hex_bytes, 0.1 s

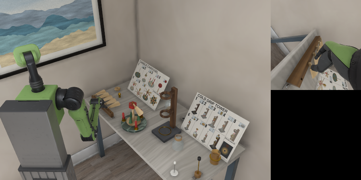R -301 1236 1641, 55 72 42, -61 0 80, 13, tips 15 27 124, 15 67 125, 7 44 74, -10 40 66. Base. Camera 2052, -2 55 83, 100 4 0

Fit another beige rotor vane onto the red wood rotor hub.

7FC7FF8558057F380EDBB800800800800800800800800800800800800800800800
